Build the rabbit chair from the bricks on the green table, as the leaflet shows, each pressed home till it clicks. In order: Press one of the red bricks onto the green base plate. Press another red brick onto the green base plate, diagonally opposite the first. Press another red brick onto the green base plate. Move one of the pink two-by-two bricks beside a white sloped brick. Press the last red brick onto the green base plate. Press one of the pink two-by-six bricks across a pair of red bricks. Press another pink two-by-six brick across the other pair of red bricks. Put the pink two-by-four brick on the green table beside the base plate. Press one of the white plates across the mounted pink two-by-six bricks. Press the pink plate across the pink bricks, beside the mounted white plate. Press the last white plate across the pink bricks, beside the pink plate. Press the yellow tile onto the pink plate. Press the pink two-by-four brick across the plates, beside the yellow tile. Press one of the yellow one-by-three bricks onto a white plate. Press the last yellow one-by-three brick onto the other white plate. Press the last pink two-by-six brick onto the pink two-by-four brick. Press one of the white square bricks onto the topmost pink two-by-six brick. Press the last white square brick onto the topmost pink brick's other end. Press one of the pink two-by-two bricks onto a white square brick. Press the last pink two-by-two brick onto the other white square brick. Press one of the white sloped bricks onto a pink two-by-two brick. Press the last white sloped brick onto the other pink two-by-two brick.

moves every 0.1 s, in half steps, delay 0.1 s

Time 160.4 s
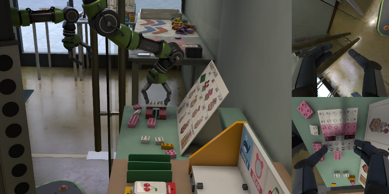C523 R514650598502600499600498495067t500459645i512543647m488543647e460556565 L422621665549585521422553467041t500529645i512472647m488472647e330557625

hold
hold
hold
hold
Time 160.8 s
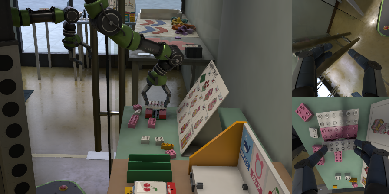C523 R514652599501600500600499493067t500459645i512543647m488543647e462555566 L423621665549585521422553467041t500529645i512472647m488472647e330557625

R500500500502500499500
R500502500503502497500
R501506502
R498508501
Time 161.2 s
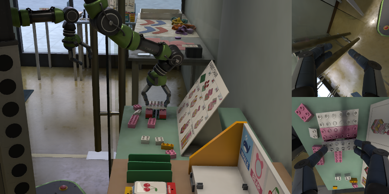C523 R514653599502600501600498493067t500459645i512543647m488543647e461556565 L422621665549585521422553467041t500529645i512472647m488472647e330557625

R500508503
hold
R500504503
R501502502
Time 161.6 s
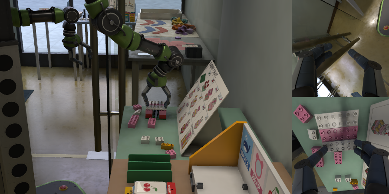C523 R514654599502600501600498492067t500459645i512543647m488543647e462555566 L423621665549585521422553467041t500529645i512472647m488472647e330557625

R502502499
R502504499
R497514497
R495524497
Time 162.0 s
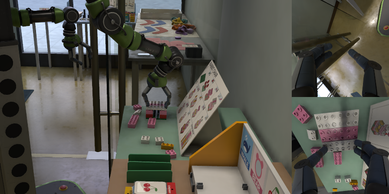C523 R514655600502600501600498492067t500459645i512542647m488543647e464554566 L422621665549585521422553467041t500529645i512472647m488472647e330557625

R492534497
R490540495
R490536495
R492534494
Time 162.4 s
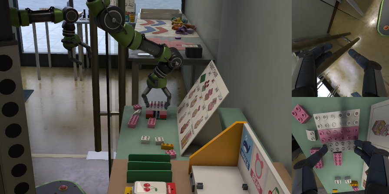C523 R514656600503600501600497492067t500459644i512543646m488543646e465553567 L422621665549584521422554467041t500529645i512472647m488472647e330557625

R495518497
R497504497
R497502497
hold
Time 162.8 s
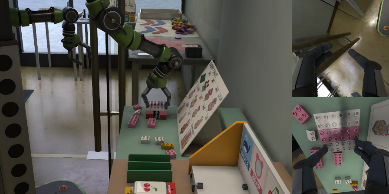C523 R514656600503600501600497492067t500460644i512544646m488544646e464554567 L422621665549585521422553467041t500529645i512472647m488472647e330557625

hold
hold
hold
R497502497
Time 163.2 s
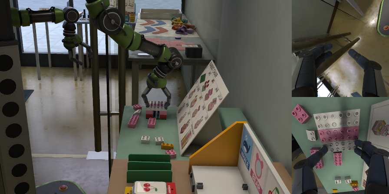C523 R514656600503600501600497492067t500459645i512543647m488543646e463555566 L422621665549585521422553467041t500529645i512472647m488472647e330557625

R499500498500500500500
hold
hold
hold
R499498498
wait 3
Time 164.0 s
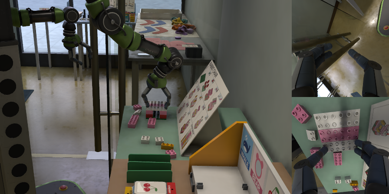C523 R514656600503600501600497492067t500459645i512543647m488543646e463555566 L423621665549585521422553467041t500529645i512472647m488472647e330557625

Rt500520497i500483498
R499500498t500513499i500488499m500488499
Rt500501501i500497500m500497500
R499500498500500503500t500494501i500502500m500502500
R496502498t500493501i500503500m500503500
R496502498t500492500i500504500m500504500
Rt500493500m500503500
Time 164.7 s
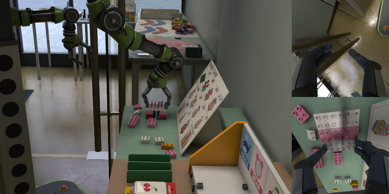C523 R514655599501600501600499492074t500454646i512545647m488545646e464554567 L422621665549585521422553467041t500529645i512472647m488472647e330557625

hold
Rt500499500
Rt500502500
Ri500502500
R499500498500500500500i500502500
R499494498i500502500m500500501
R499478498
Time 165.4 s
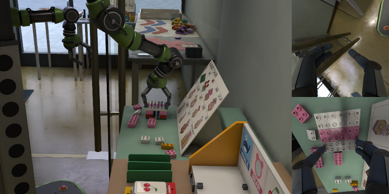C523 R514656599502600501600498492077t500452646i512546646m488546646e464554566 L422621665549585521422553467041t500529645i512472647m488472647e330557625

R492464497
R475458490500506500500i500499500m500499500
R450462477498512501500
R412478458496520498500
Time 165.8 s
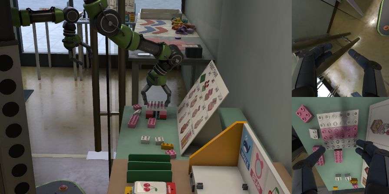C523 R512651599502600501600498491077t500453646i512547646m488546647e456558563 L423621665549585521422553467041t500529645i512472647m488472647e330557625

R382490439492526491500t500505500i500495500m500496500
R362500422485528474500i500495500m500496500
R360498413479528455500t500501500i500499500m500500499
R374496411476526436500t500506500i500495500m500496500
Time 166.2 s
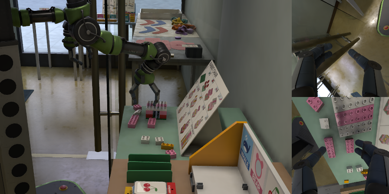C523 R498649591506600497598494480071t500456646i512544646m488544647e438563554 L423621665549585521422553467041t500529645i512472647m488472647e330557625

R396492415478522426500t500501500i500499500m500499500
R424492426481518426500t500508499i500494500m500494500
R444492440484512434500t500499500i500499500m500499500
R463494455490508450500i500501500
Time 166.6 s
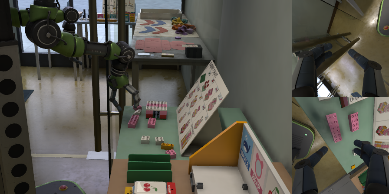C523 R480648577539590481585456471065t500459645i512541646m488541647e407561536 L422621665549585521422553467041t500529645i512472647m488472647e330557625

R476496470494504466500i500502500
R488498484498502480500
hold
hold
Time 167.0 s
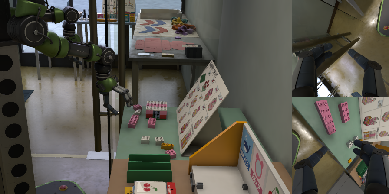C523 R476647571559577475571436470066t500458646i512541646m488541647e401557523 L422621665549585521422553467041t500529645i512472647m488472647e330557625

hold
hold
Rt500498501i500502501m500503501
Rt500489502i500511502m500511502
Rt500479502i500520502m500523502
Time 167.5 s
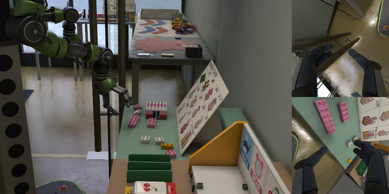C523 R476647571560576475570435470067t500457646i512542647m488541647e401557523 L422621665549585521422553467041t500529645i512472647m488472647e330557625

Rt500473500i500523501m500524500
Rt500480499i500523498m500523498
Rt500487498
Rt500493498i500509498
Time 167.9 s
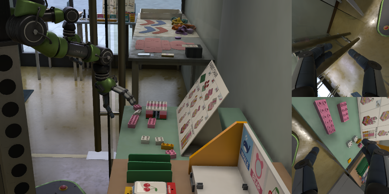C523 R476647571560576475570435470122t500430647i512568648m488569648e401557523 L422621665549585521422553467041t500529645i512472647m488472647e330557625

hold
Rt500499500i500500499
R501502502500500506500t500509500i500490500m500491500
R504506502499498514500t500512500i500488500m500489500
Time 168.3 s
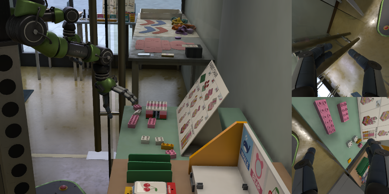C523 R476647571560576475570435470126t500425645i512574647m488573647e401557523 L422621665549585521422553467041t500529645i512472647m488472647e330557625

R511516501497494530500i500488500m500489499
R517526498495490549500t500510499i500489500m500491499
R525536489497488564500t500511500i500489500m500490500
R532542472502484575500t500511500i500489500m500488500
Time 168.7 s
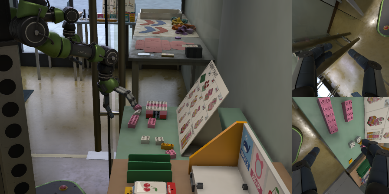C523 R477650570546585475581448474102t500440646i512558647m488559647e404560533 L422621665549585521422553467041t500529645i512472647m488472647e330557625

R536542444511484573500t500512500i500489500m500488500
R537540412519486564500t500511498i500489496m500489498
R533532380524492548500t500511494i500488492m500488493
R530526356526496533500t500512488i500487487m500488488
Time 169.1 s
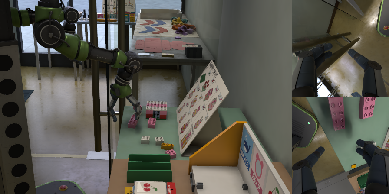C523 R482657562513598484597484480074t500454645i512544645m488545646e418564547 L422621665549585521422553467041t500529645i512472647m488472647e330557625

R526520339521500521500t500513486i500488487m500487486
R522516331516502512500t500511489i500491491m500490490
R519512331511504506500t500503499i500499499m500498499
R516508334507504502500t500501498i500499499m500499498
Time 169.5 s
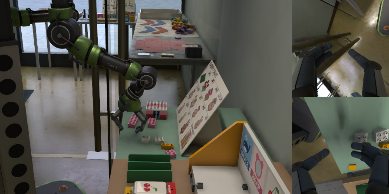C523 R486661537500600497598499479045t500468631i512530631m488530632e430564548 L422621665549585521422553467041t500529645i512472647m488472647e330557625

R514508349503504500500t500502497i500496498
R511510370500504500500t500508494i500492496m500494496
R507514406499504498500t500501499i500499499m500499499
R504518441t500500501m500499500
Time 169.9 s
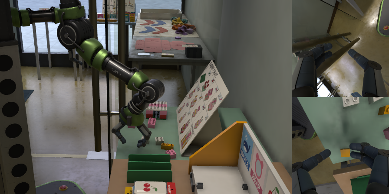C523 R489662514500600501597501476038t500472628i512526630m488528630e440563541 L423621665549585521422553467041t500529645i512472647m488472647e330557625

R500516470
R499510490
hold
hold
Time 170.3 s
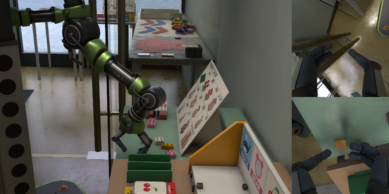C523 R489665508500600500597500476041t500470630i512528630m488528631e443562539 L423621665549585521422553467041t500529645i512472647m488472647e330557625

hold
R499512498
R499524498
R499532498
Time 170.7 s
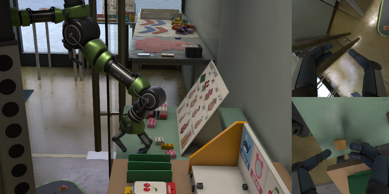C523 R489666508500600500597500476041t500470630i512528630m488528631e444562539 L422621665549585521422553467041t500529645i512472647m488472647e330557625

R500530500
R500526500
R500520500
R497516500
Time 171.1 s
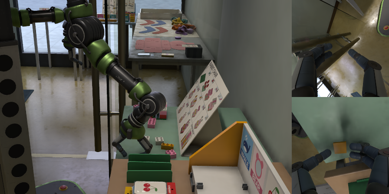C523 R490671508500600500597500476041t500470630i512528630m488528631e448561536 L423621665549585521422553467041t500529645i512472647m488472647e330557625

hold
R497504500
hold
R498500501
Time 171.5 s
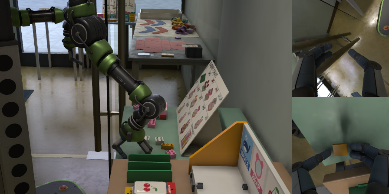C523 R489672508500600500597500476041t500471630i512528630m488528631e449560536 L422621665549585521422553467041t500529645i512472647m488472647e330557625

Rt500505500i500495500m500495500
hold
Rt500505500m500495500
Rt500505500i500495500m500495500
Rt500505500i500495500m500495500
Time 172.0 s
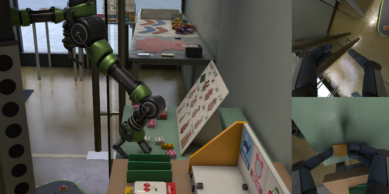C523 R489672508500600500597500476031t500475629i512524630m488524630e449560536 L422621665549585521422553467041t500529645i512472647m488472647e330557625

Rt500505500m500495500
Rt500501500i500500501m500499500
Rt500502498i500499499m500499499
Rt500503498i500498499m500498499
hold
Rt500503499i500497499m500497499
hold
R497498500
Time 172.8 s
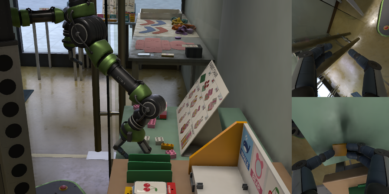C523 R490672508500600500597500476025t500479629i512521630m488521630e449560536 L422621665549585521422553467041t500529645i512472647m488472647e330557625

hold
R497498500
R498498501
R498496501
hold
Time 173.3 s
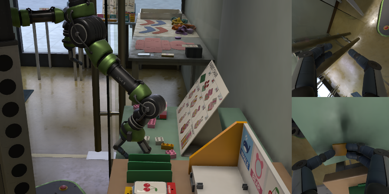C523 R489672508500600500597500476023t500480628i512520630m488520630e449560536 L423621665549585521422553467041t500529645i512472647m488472647e330557625

R500496500t500503499i500498499m500497499
Ri500498499
hold
hold
R497498500
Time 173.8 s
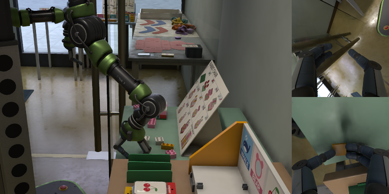C523 R490672508500600500597500476021t500481628i512519630m488519630e449560536 L423621665549585521422553467041t500529645i512472647m488472647e330557625

Rt500503499
hold
R498496501
R498484501500502500500
R500468506
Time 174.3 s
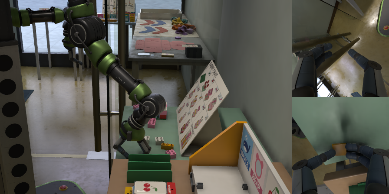C523 R489671508500600500597500475021t500481628i512519630m488519630e448561536 L423621665549585521422553467041t500529645i512472647m488472647e330557625

R503456521500508500500
R507454544500514500500
R515456580500528500500
R520462613500540500500
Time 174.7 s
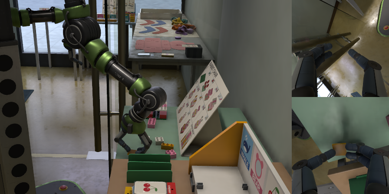C523 R491664514500600500595500469021t500481628i512519630m488519630e442562541 L422621665549585521422553467041t500529645i512472647m488472647e330557625

R525466638500552500500
R529470653500558500500
R531474659502562499500
R531476662502564499500
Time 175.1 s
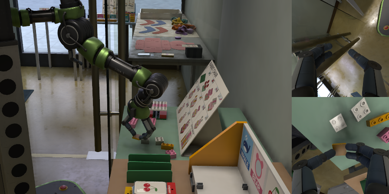C523 R495659537500600498582499442021t500481628i512519630m488519630e436564546 L422621665549585521422553467041t500529645i512472647m488472647e330557625

R532478661504566499500
R531480662504568499500
R534480662504568499500
R532480664504568499500
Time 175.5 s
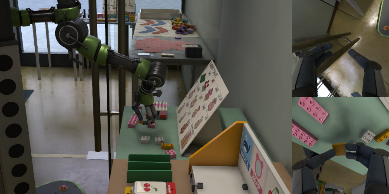C523 R501656562500600498556499417021t500481628i512519630m488519630e432564549 L422621665549585521422553467041t500529645i512472647m488472647e330557625

R533482665506570500500
R532482664507570499500
R532484658507568499500
R530488646507562499500
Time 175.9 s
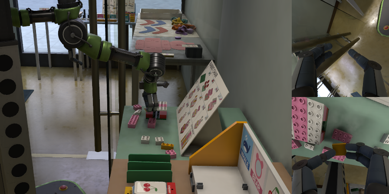C523 R506654585499600500526500403021t500481628i512519630m488519630e433564550 L422621665549585521422553467041t500529645i512472647m488472647e330557625

R526496624507552499500
R521504599507542499500
R514514565504528499500
R508520536
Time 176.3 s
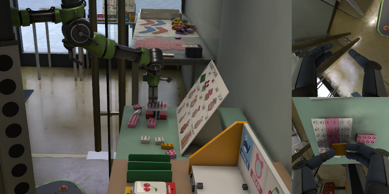C523 R510653605500600503498503400021t500481628i512519630m488519630e437563553 L423621665549585521422553467041t500529645i512472647m488472647e330557625

R502518514502508499500
hold
hold
R499500498
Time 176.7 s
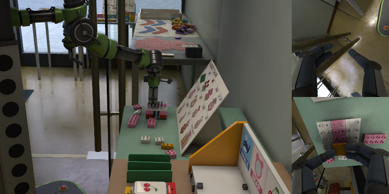C523 R511656608500600503493503400021t500481628i512519630m488519630e439563555 L422621665549585521422553467041t500529645i512472647m488472647e330557625

hold
hold
R500502497500500503500
R499504496
R499508496
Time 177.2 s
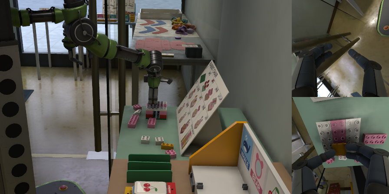C523 R511656608499600503493503400021t500481628i512519630m488519630e440563555 L422621665549585521422553467041t500529645i512472647m488472647e330557625

R497510497
R499510498
R500506500
R501502502
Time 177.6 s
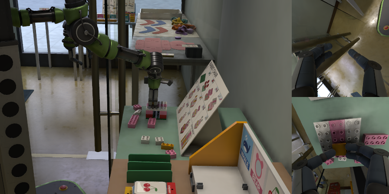C523 R511658607499600503493503400021t500481628i512519630m488519630e441563556 L423621665549585521422553467041t500529645i512472647m488472647e330557625

R501500502i500498500
R501500502
R501502502
R499508498
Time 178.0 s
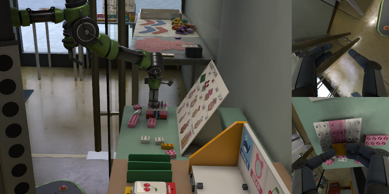C523 R511658608499600503493503400021t500481628i512519630m488519630e441563556 L422621665549585521422553467041t500529645i512472647m488472647e330557625

R495512497
R495514497
R493518495
hold
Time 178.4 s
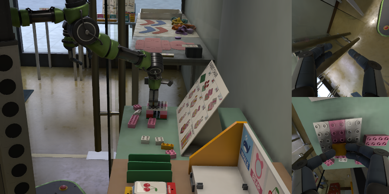C523 R511659608499600504493504400021t500481628i512519630m488519630e441562556 L422621665549585521422553467041t500529645i512472647m488472647e330557625

hold
R495508497
R495504497
hold
hold
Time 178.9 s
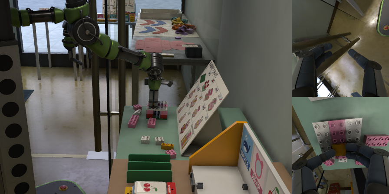C523 R511659608499600504493503400021t500481628i512519629m488519630e442562556 L422621665549585521422553467041t500529645i512472647m488472647e330557625

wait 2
R496502498t500502499i500499500m500499500
R496500498t500500499i500499500m500500499
Rt500498500i500502500m500502500
R496498498t500497500i500503500m500503500
Rt500496500i500505500m500505500
R497496497t500494501i500507501m500506501
R499490498i500506501
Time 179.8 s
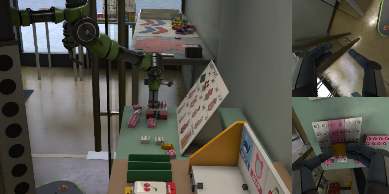C523 R511659607499600503493503400026t500478628i512521629m488521629e441563556 L423621665549585521422553467041t500529645i512472647m488472647e330557625

R499486498
R503480503496500498500t500498501
R502480506493500498500
hold
